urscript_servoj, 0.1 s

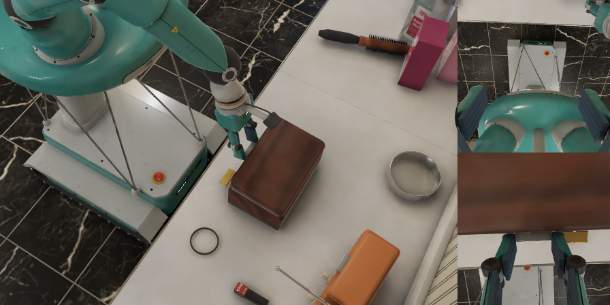R joints -8 42 110 -59 25 59, 538 -144 94, 28 -1 -96, -1 -100 0, 40. L joints -35 25 79 -16 88 37, 438 35 401, 0 0 -100, 0 -100 0, 96. Torso joints 507. Camera 795 -694 1091, -24 44 -86, 86 52 3
servoj([-0.1348, 0.7243, 1.9240, -1.0383, 0.4425, 1.0381]) # right
rq_move(149) # right
servoj([-0.6118, 0.4433, 1.3716, -0.2845, 1.5354, 0.6520]) # left
rq_move(0) # left
set_torso([0.507])

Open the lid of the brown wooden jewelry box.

servoj([-0.1505, 0.6784, 1.8766, -0.8644, 0.5020, 0.8651]) # right
rq_move(165) # right
